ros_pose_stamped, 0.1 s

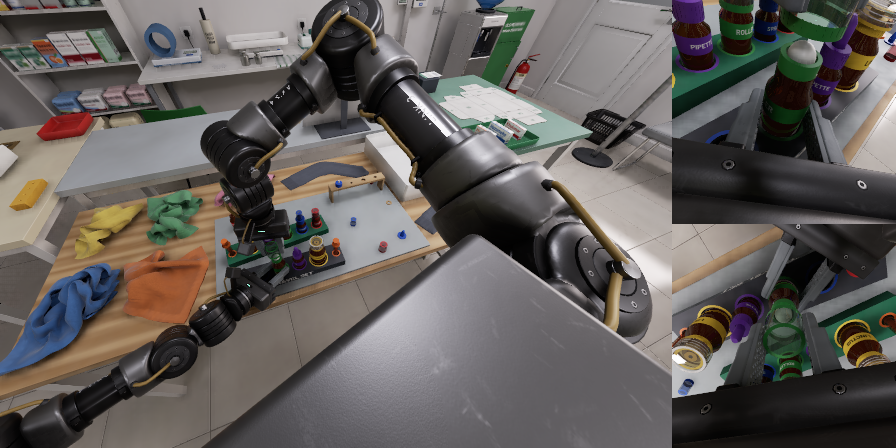R 462 -96 146, 0 0 -100, 45 89 0, 35. L 460 -92 52, 36 -88 -31, -92 -38 0, 37. Base. Head -36 51. Camera 112 -44 636, 51 -37 -78, -59 -81 0
right_pose: {position: {x: 0.4620, y: -0.0958, z: 0.1457}, orientation: {x: -0.233, y: -0.973, z: 0.001, w: 0.001}}
right_gripper: {position: 0.0349}
left_pose: {position: {x: 0.4604, y: -0.0923, z: 0.0523}, orientation: {x: 0.673, y: -0.449, z: 0.489, w: 0.327}}
left_gripper: {position: 0.0369}
base: {forward: 0.0000, left: 0.0000, turn_left: 0.000}
head: {pan: -0.627, tilt: 0.890}

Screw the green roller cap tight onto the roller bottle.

right_pose: {position: {x: 0.4621, y: -0.0958, z: 0.1438}, orientation: {x: -0.235, y: -0.972, z: -0.001, w: 0.002}}
right_gripper: {position: 0.0243}
left_pose: {position: {x: 0.4603, y: -0.0926, z: 0.0525}, orientation: {x: 0.673, y: -0.448, z: 0.489, w: 0.327}}
left_gripper: {position: 0.0257}
base: {forward: 0.0001, left: 0.0000, turn_left: 0.000}
